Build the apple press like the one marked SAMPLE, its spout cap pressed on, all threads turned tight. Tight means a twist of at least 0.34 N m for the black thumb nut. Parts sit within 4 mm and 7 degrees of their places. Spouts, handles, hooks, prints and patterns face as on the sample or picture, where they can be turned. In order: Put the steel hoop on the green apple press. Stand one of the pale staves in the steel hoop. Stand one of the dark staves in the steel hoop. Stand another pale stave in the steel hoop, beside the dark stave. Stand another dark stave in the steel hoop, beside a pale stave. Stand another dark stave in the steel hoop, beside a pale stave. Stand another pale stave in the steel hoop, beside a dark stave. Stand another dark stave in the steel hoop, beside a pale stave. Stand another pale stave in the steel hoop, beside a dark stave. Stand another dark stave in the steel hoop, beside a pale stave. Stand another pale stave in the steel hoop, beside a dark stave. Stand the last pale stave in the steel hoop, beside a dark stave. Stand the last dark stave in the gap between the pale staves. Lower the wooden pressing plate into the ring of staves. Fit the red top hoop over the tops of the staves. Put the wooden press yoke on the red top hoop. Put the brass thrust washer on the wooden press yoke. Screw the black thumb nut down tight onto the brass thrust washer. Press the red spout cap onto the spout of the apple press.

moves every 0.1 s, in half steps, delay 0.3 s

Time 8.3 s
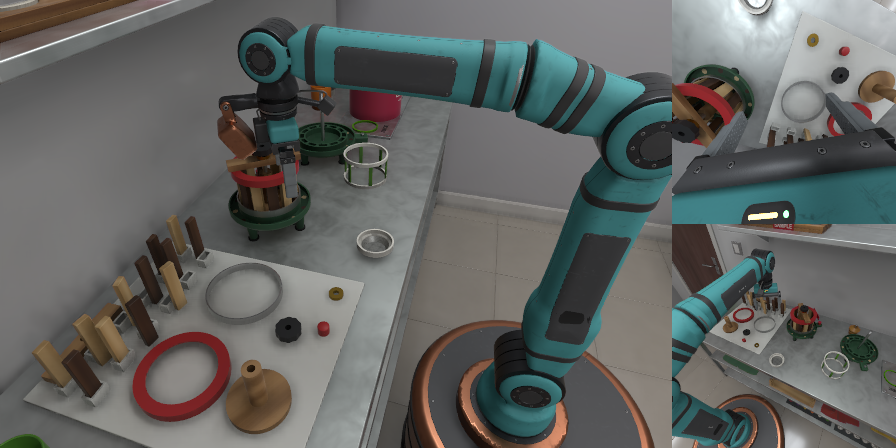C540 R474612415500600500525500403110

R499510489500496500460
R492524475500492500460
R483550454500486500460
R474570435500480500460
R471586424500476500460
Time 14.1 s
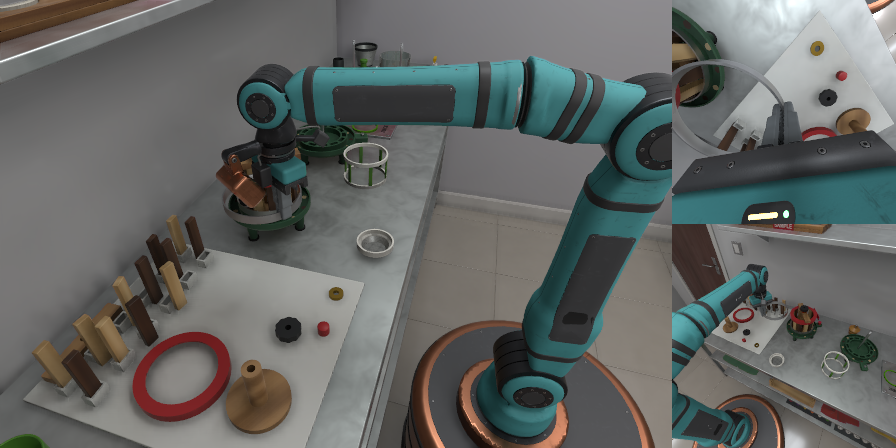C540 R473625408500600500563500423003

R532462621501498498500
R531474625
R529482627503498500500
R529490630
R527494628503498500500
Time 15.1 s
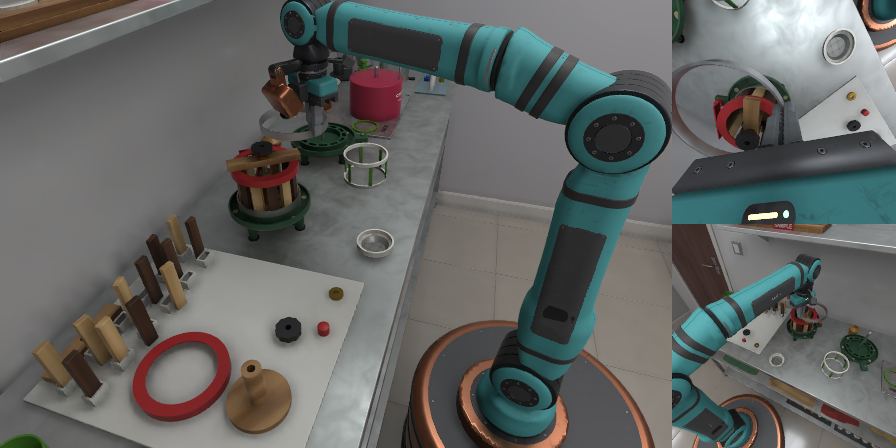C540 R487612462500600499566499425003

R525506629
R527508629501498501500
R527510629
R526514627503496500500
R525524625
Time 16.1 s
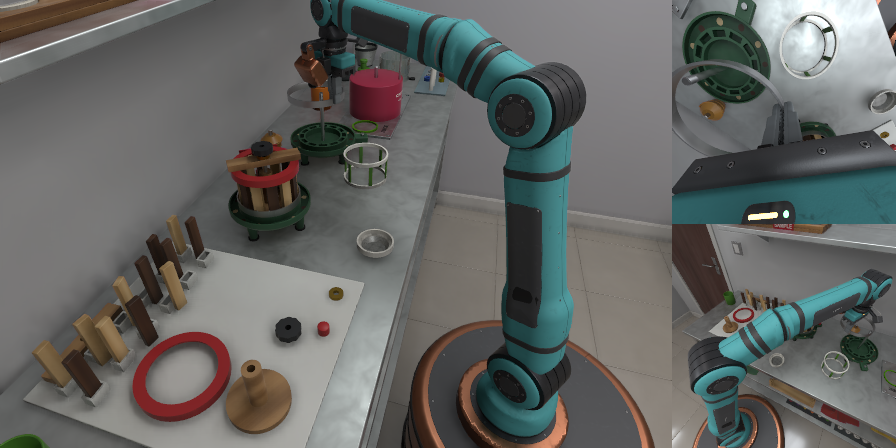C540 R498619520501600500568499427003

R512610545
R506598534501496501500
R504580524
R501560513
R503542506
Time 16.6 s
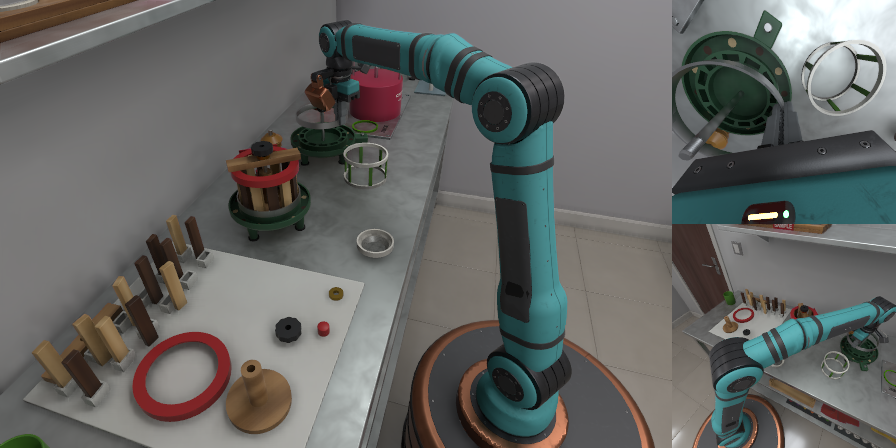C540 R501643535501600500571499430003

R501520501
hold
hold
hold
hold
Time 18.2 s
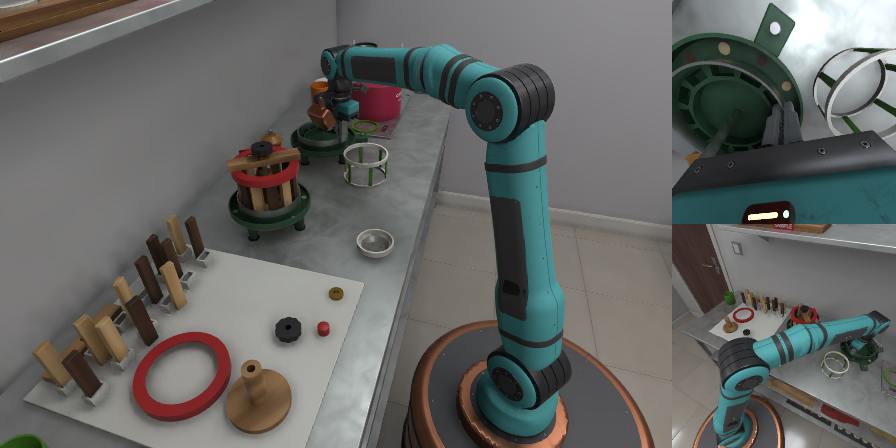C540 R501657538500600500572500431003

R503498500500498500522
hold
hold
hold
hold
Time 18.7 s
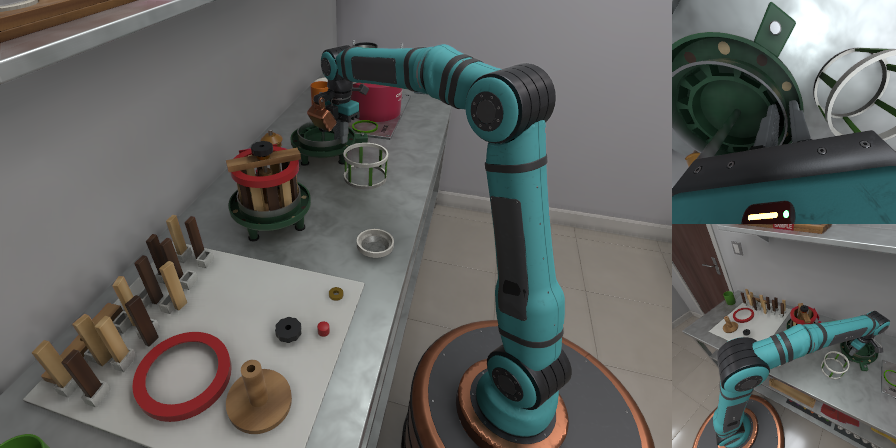C540 R501657538500600500572500431025

hold
R503480497
R500460494
R491436479500498500500
R478426460500494500500
R456424439500488500500
R439432425500484500500
R427444418500482500500
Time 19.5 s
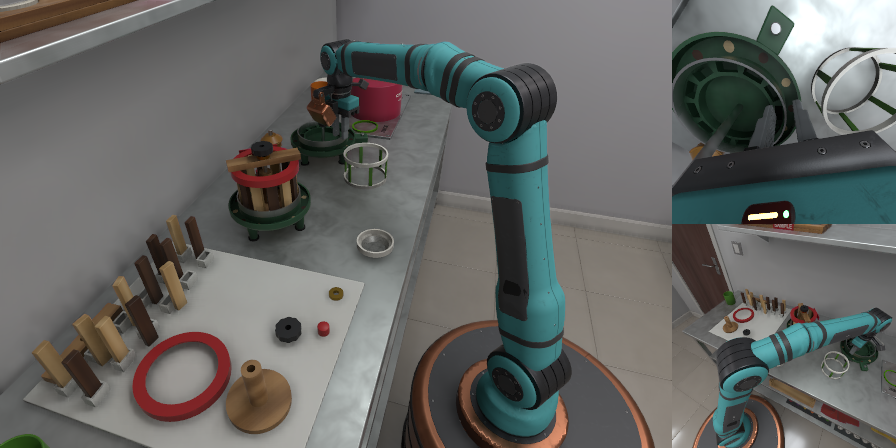C540 R500651537500600500573500431025

R421450415500480500500
R417454415500480500500
R415456416498480501500
R415458415498480501500
R417460416498480501500
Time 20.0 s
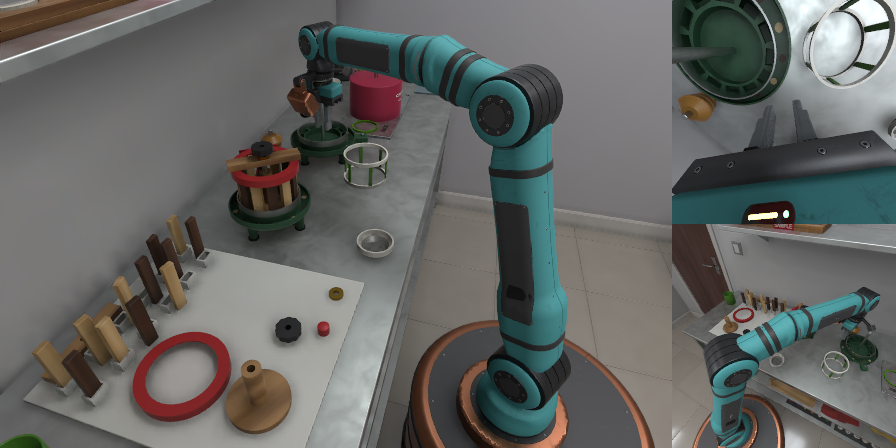C540 R487637521501600500580500441025

R415462413500480500500
R415464414501480502500
R414468412499480503500
R414474413498480501500
R415478411498480501500
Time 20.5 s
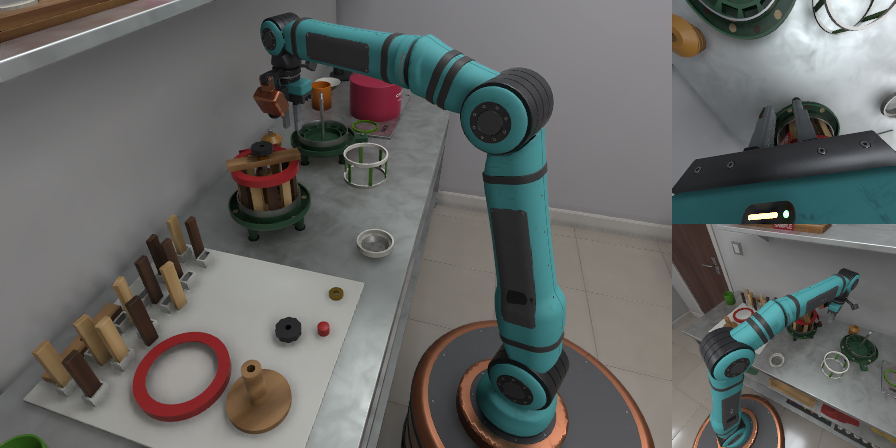C540 R467628502501600500589499454025

R416484409500480500500
R418486404501480502500
R419490402499480503500
R423494402499480502500
R426498399498482501500
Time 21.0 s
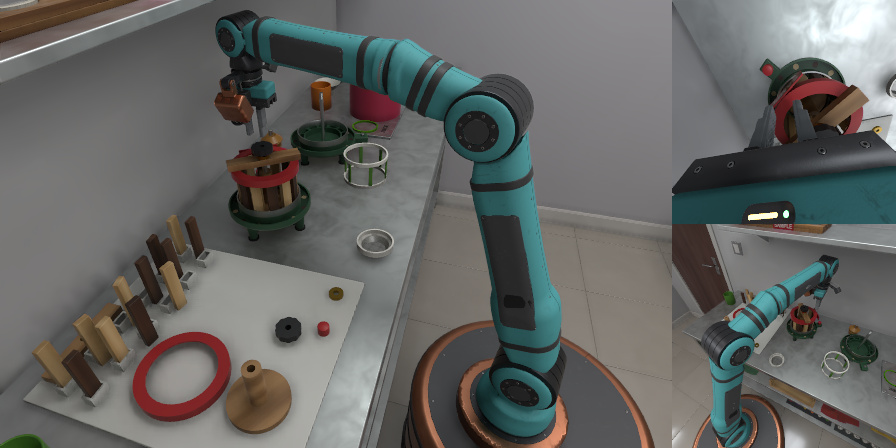C540 R447623482501600500595499469025

R430506397500482500500
R431512395500480500500
R434518395500480500500
R436522396498480500500
R437530396498480502500
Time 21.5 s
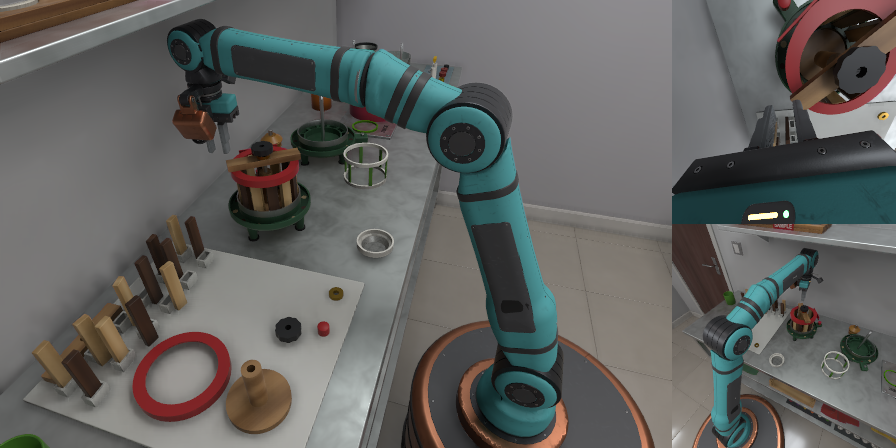C540 R428623459500600500599500484025

R439538400498482502500
R449548414500484502500
R461556432500488500500
R477552460500492500500
R491538478
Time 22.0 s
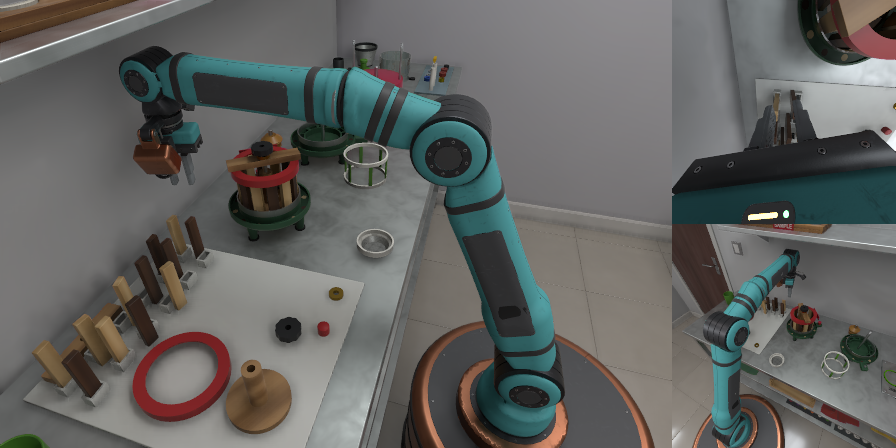C540 R413629436500600500600500499025

R498518494
hold
hold
hold
R502498498500506502500
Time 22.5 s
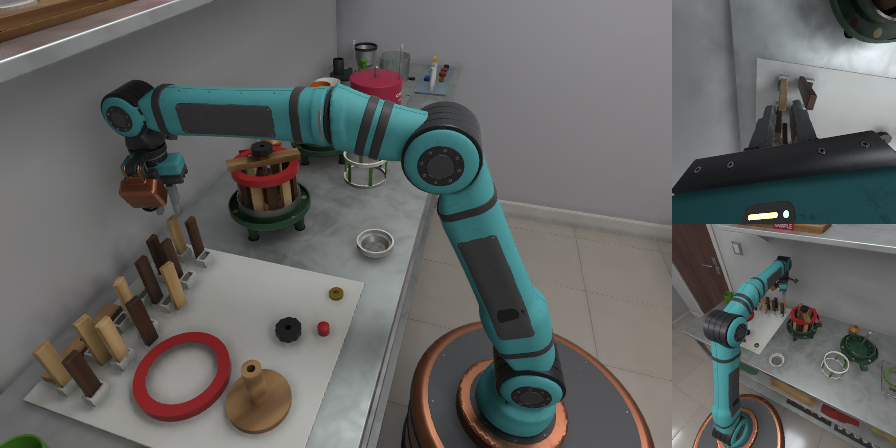C540 R407640427500600501600500505025

R502502498500514502500
R502506498500526500500
R500508498500536500500
R500510498500542500500
R500510498500540500500
R502520498500530500500
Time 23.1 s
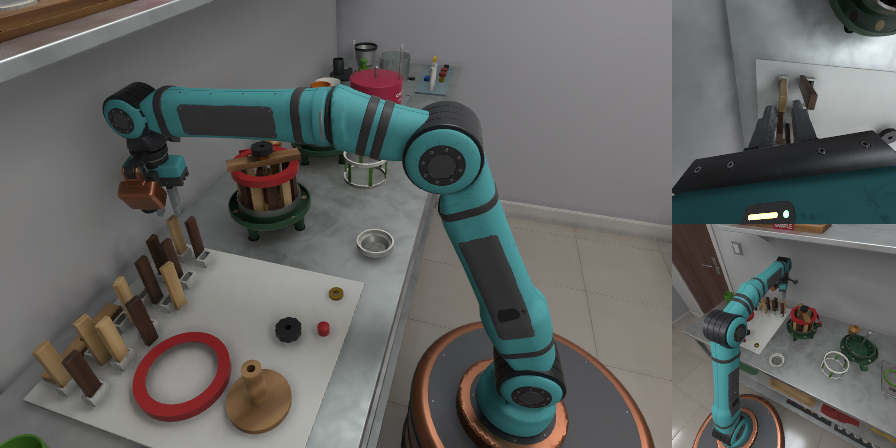C540 R407641426500600500600500497025

R502530498500520500500
R503536497
R501532498
R502520499
R502508499
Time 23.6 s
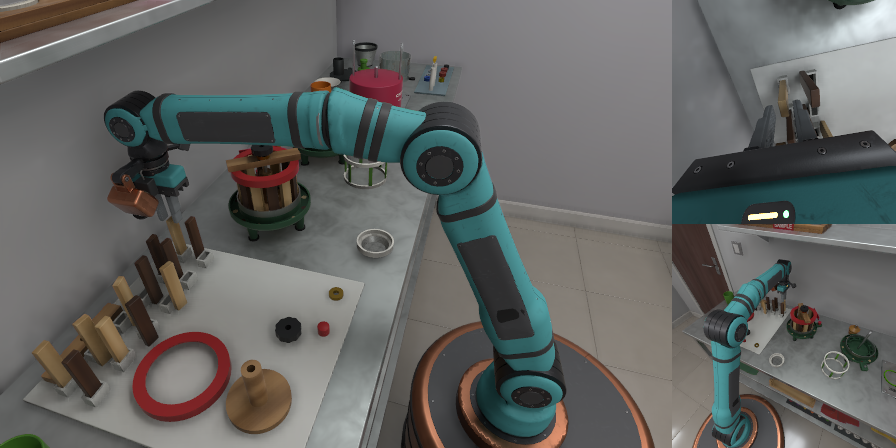C540 R407645426500600500596500471025

hold
R504496499501500502475
hold
hold
hold
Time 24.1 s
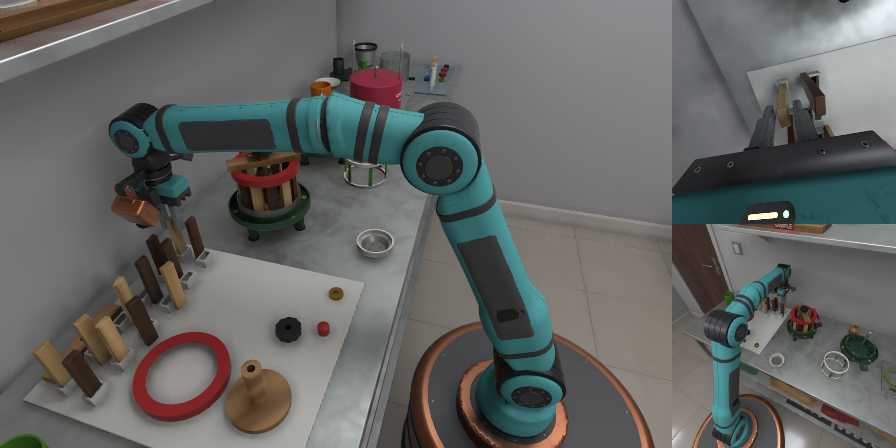C540 R407650426500600500595500469025

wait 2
R501480497
R501464497
R502444499
R503434503
R509428520500504500500
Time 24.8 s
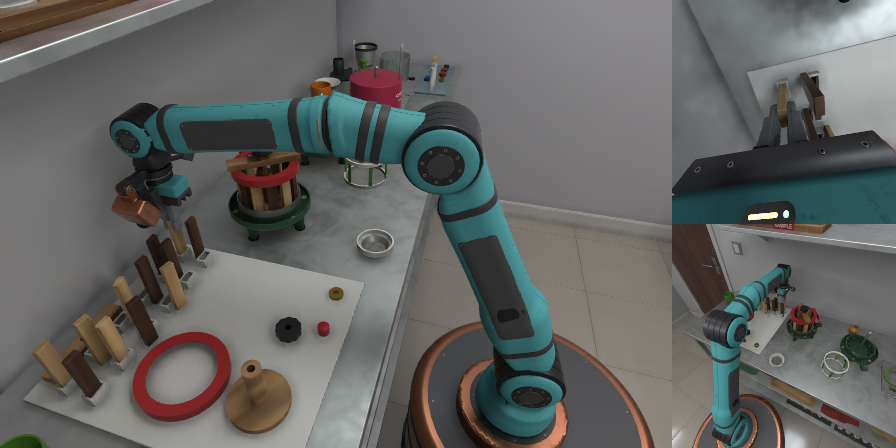C540 R407650426500600500595500469011

R515432541500510500500
R526444573500518500500
R534458598500524500500
R540470615500526500500
R541478620500528500500
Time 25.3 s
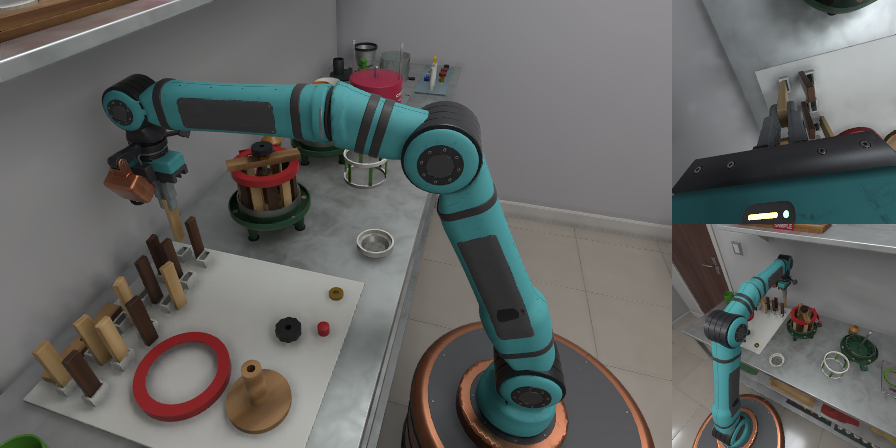C540 R408636430500600500594500467011

R540482620500528500500
R542484620502528499500
R544484620502528499500
R548486619502528499500
R551486618500528500500
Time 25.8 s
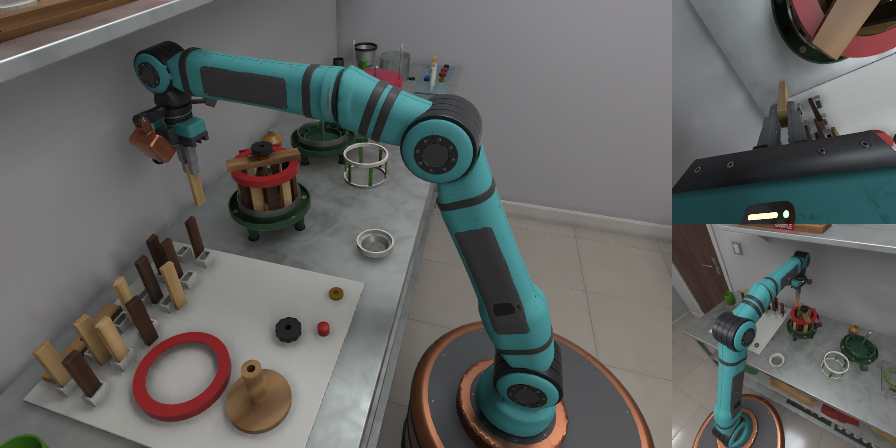C540 R416629455500600499586500449011

R557486616501528502500
R562488613501528502500
R566488609503528500500
R569488607501528499500
R572490606500528500500
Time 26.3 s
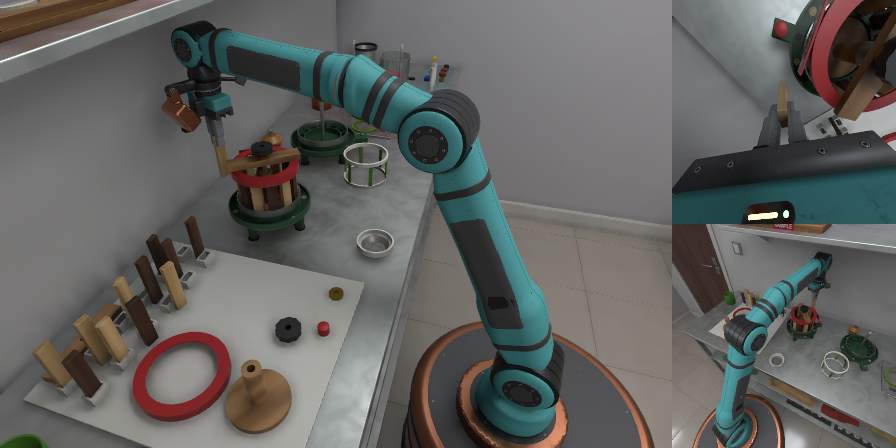C540 R426627482500600499572500431011

R575492605500528500500
R577492605500528500500
R575492604501528498500
R576492603501528498500
R577494602501528498500
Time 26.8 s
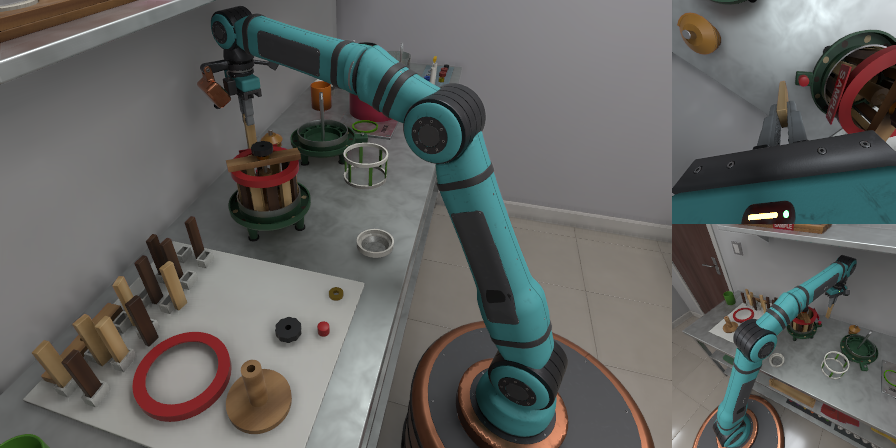C540 R441625507499600499555500416011

R579494604502528501500
R580494604502528501500
R579496602502528501500
R579498601500528500500
R581500599500526500500
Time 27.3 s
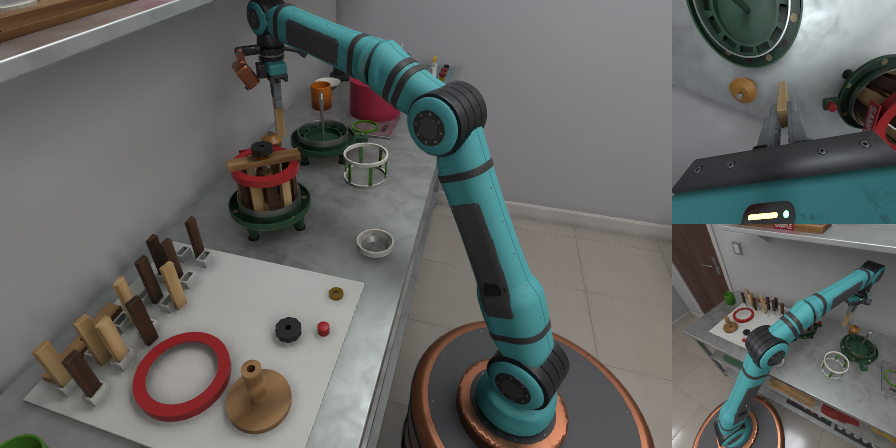C540 R458624531500600499535500406011

R583504597500526500500
R581510590500524500500
R568520574500520498500
R552530558502516498500
R530534534
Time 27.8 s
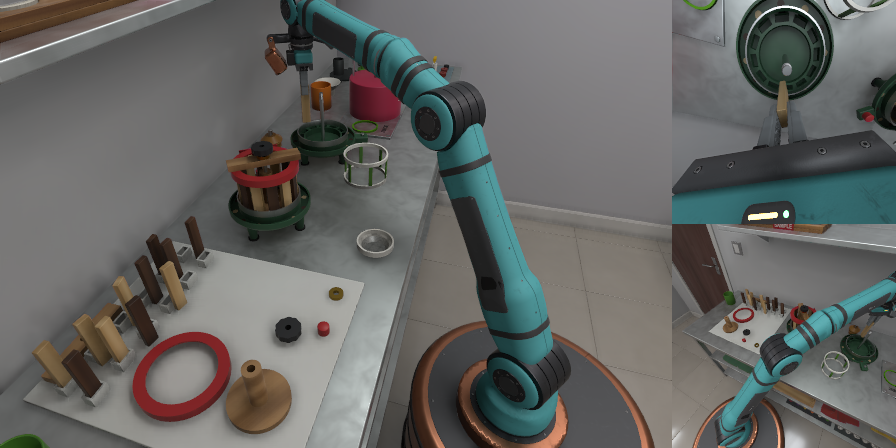C540 R476625555499600499514500401011

R515530519502504500500
R506518506
hold
R502498498
hold
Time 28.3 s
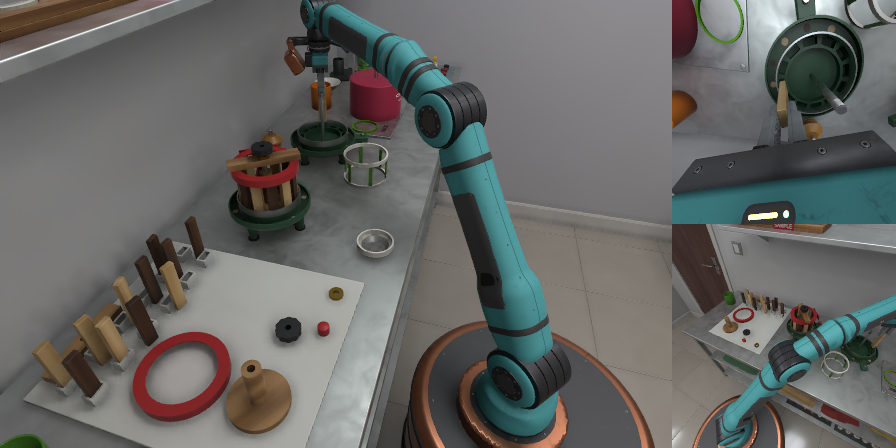C540 R487631567500600500503500400011

hold
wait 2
R502504498
R500512498
R500518498
R502516498
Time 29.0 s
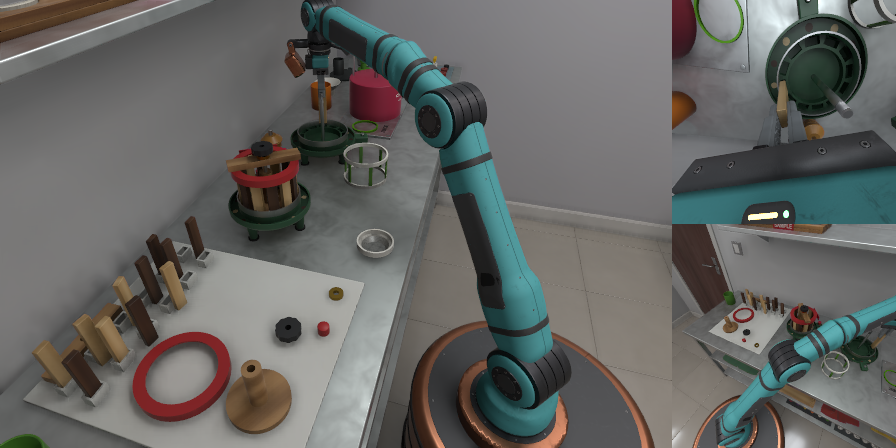C540 R487633568499600500503500400011

R502516498
R502516498
R502514498
R504510498
R504506498
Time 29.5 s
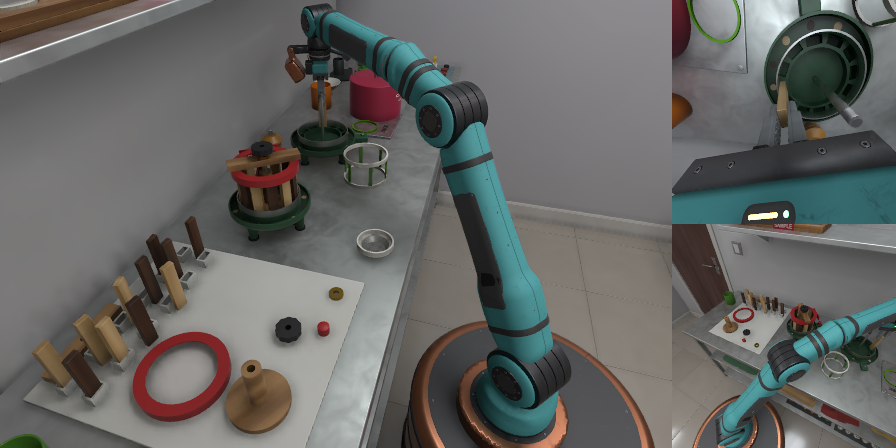C540 R486637568499600500503500400011

R502500498
hold
hold
hold
R502496498500500500515
hold
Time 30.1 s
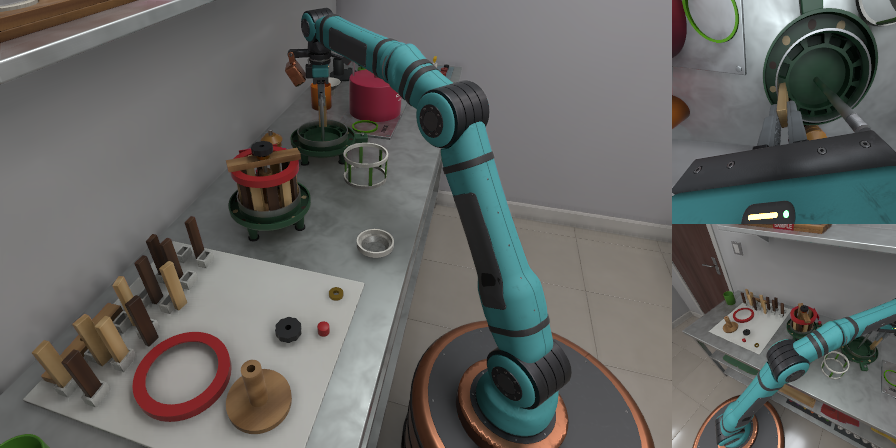C540 R486639568500600500503500400011

hold
hold
hold
hold
R504480498
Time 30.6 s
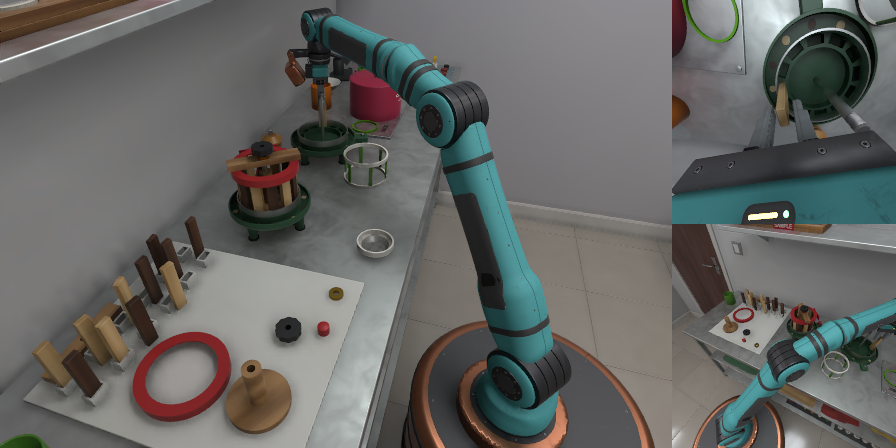C540 R486639568500600500503500400026

R502462498
R494442494500498502500
R482436485500494500500
R461444461500486500500
R445458434500480500500
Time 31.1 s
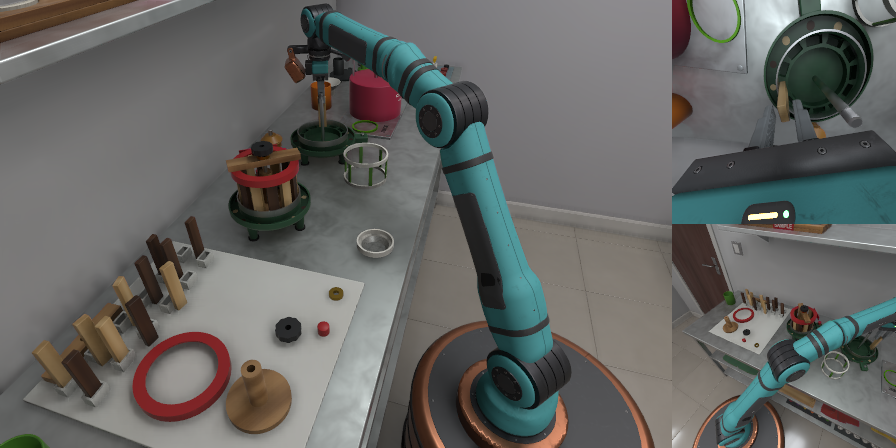C540 R486635567500600500503500400026

R438472406500474500500
R441480391500472500500
R444486385500472500500
R445490383500472500500
R448490383500472502500
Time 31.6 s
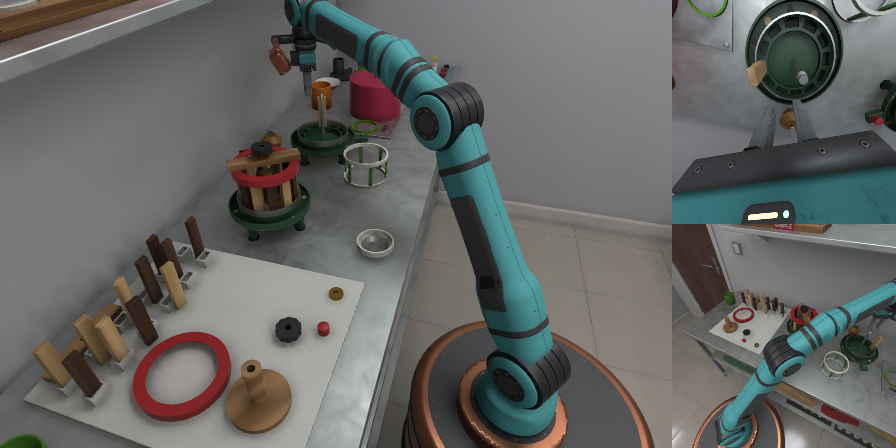C540 R475626555500600500517500401026

R449490381499472502500
R449490382499472502500
R449490382500472500500
R449490382500472500500
R449490381498472499500
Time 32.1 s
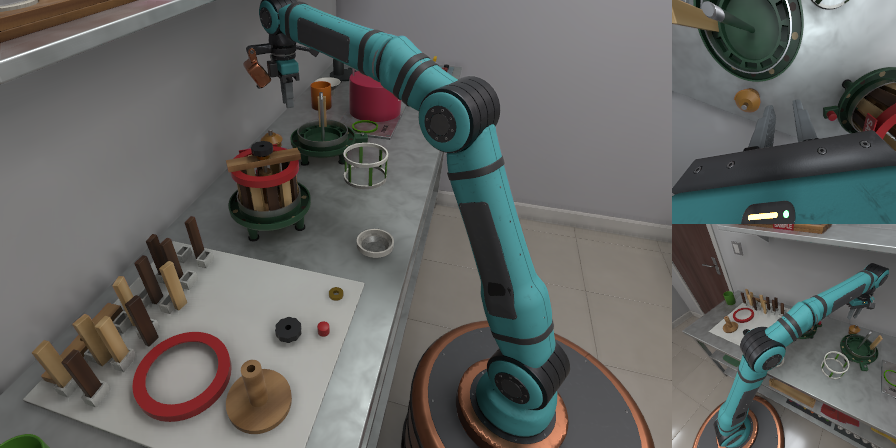C540 R463624528499600500538501408026

R451490382497472501500
R450492383499472502500
R450490382499472502500
R449490380500472500500
R450492381500472500500
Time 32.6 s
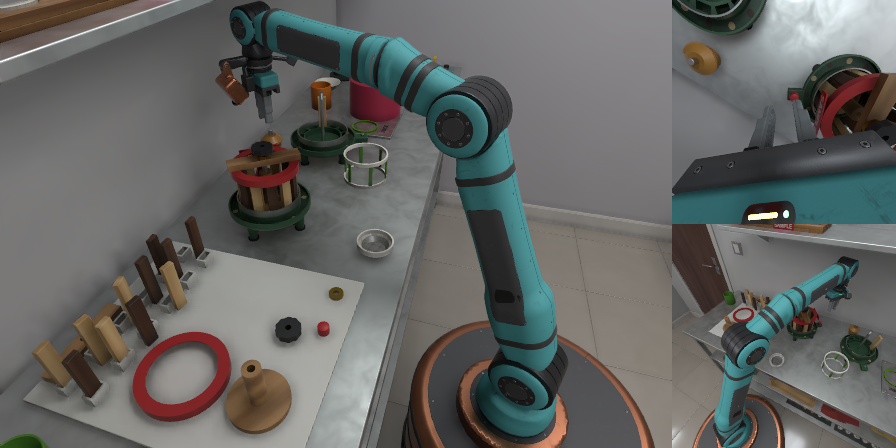C540 R451623502500600500558500418026

R451494381500472500500
R452496380499472501500
R452500381499472501500
R451504381498472501500
R450508381500472500500
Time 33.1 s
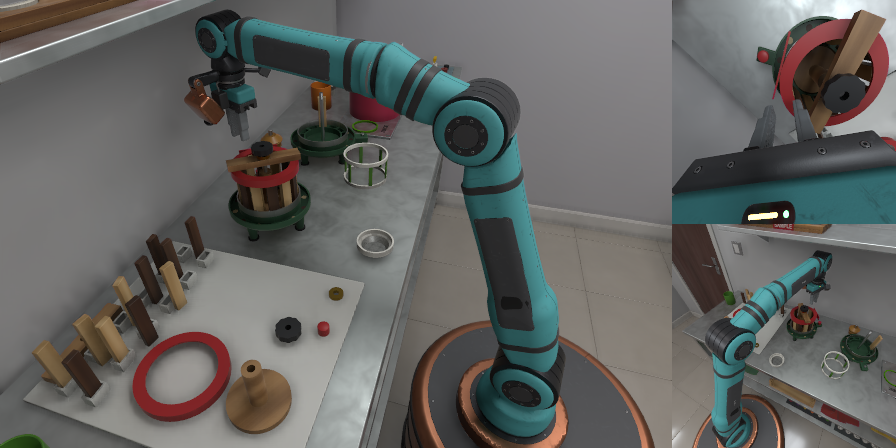C540 R439621475500600501575500433026

R451516383500472500500
R453522383498472501500
R454530386498472501500
R458538391498472501500
R463550407500476500500
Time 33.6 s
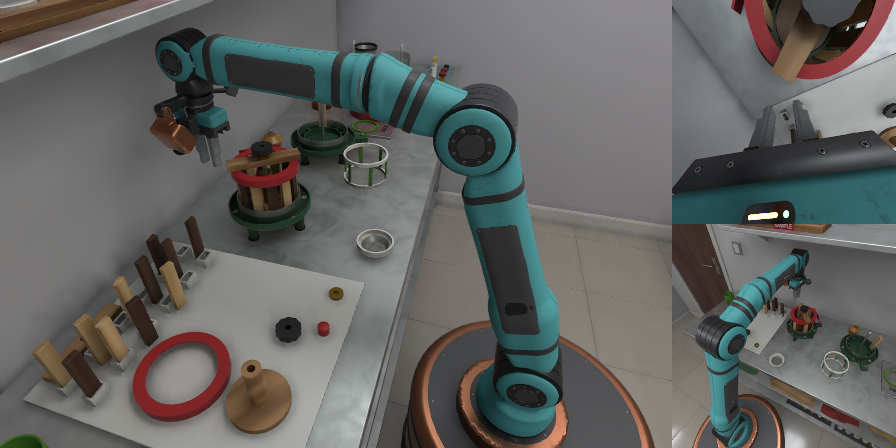C540 R427624448500600501588500452026

R472556427500482500500
R484552457498490501500
R495540479
R500522494
hold
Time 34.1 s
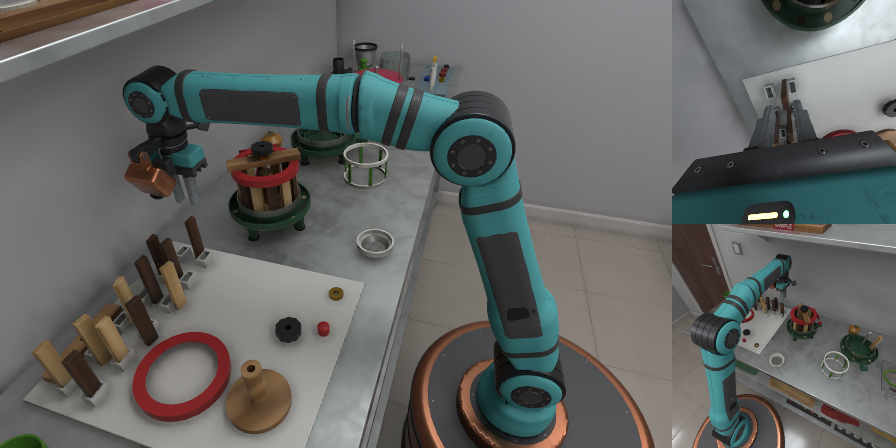C540 R418635427500600501595500469026

hold
hold
R503508497
R503522497
R501538497
R501544497
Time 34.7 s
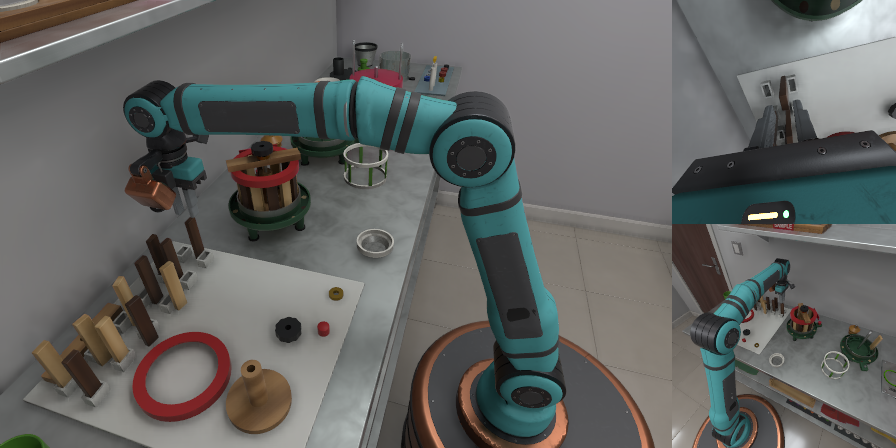C540 R417639425500600500595500470026

R501538497
R503528497
R504514499
R502504499
hold
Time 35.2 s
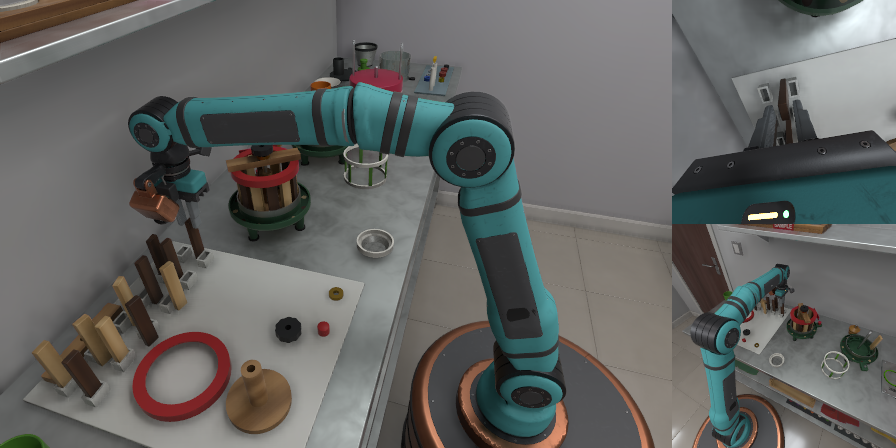C540 R417648425500600500595500470026

R502496499500500500474
hold
hold
hold
hold
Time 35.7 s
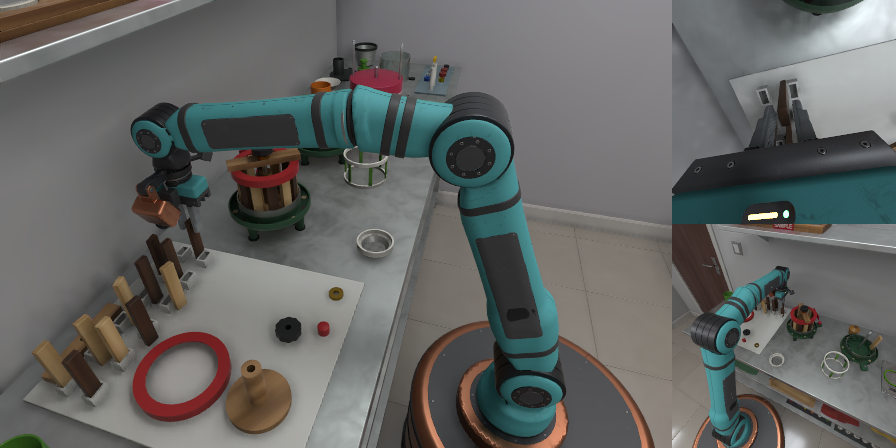C540 R417650425500600500595500470015

hold
R501482497
R501464497
R502442499
R504432505500502500500
R505428523500508500500
R509432548502514499500
